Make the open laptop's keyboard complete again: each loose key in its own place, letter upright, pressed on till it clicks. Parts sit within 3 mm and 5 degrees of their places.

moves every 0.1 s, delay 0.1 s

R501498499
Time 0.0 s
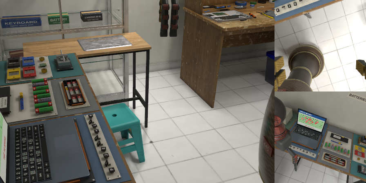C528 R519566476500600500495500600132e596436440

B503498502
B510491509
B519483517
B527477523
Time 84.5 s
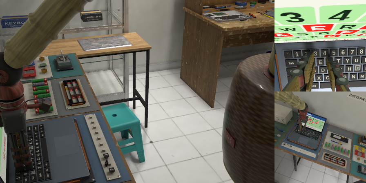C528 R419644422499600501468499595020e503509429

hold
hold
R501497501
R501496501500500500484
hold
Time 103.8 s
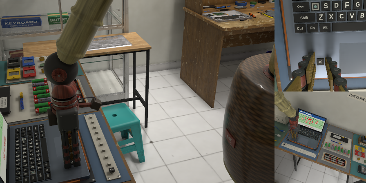C528 R452645425499600500467500594020e514491431

R501500501
hold
R501499500500500500489
hold
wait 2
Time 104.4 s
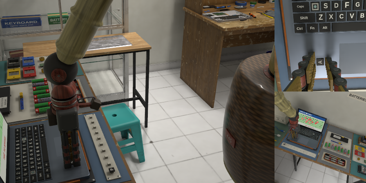C528 R452645425500600500467500594020e514491431

hold
hold
hold
hold
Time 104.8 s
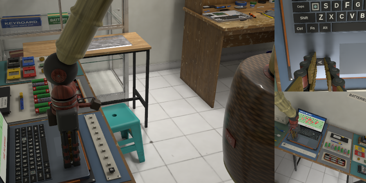C528 R452645425500600500467500594015e514491431

R501498501500500500494
hold
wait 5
R500495500
R497492499500502500500
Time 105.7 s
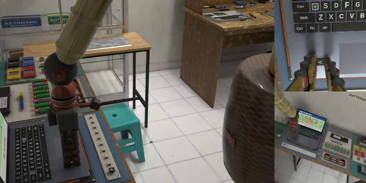C528 R452645425500600500467500594015e514491431

R490489496500508500500
R483488493500517500500
R477489491500531500500
R472491490500543500500
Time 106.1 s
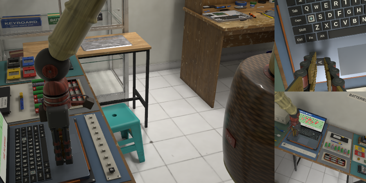C528 R445641423500600501493499600015e513491429

R471493489499551501500
R471495489499555501500
R475498490499555501500
R479501491500551501500
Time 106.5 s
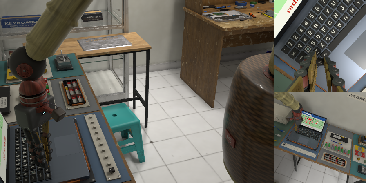C528 R432639418500600500565500576015e509498427

R484504494500542501500
R490505496500533501500
R496504499500521501500
R499501500500511501500
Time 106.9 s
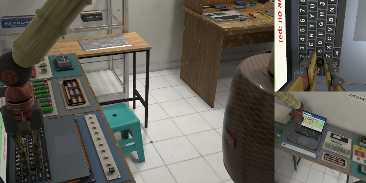C528 R427642416500600501593500536015e506503426

Re492506499
R501499501
hold
hold
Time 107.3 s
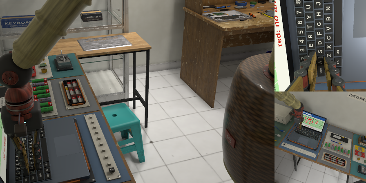C528 R427642416499600500595501533015e506503426

R501500501
R502502501
R502503501
R501502501500501500500
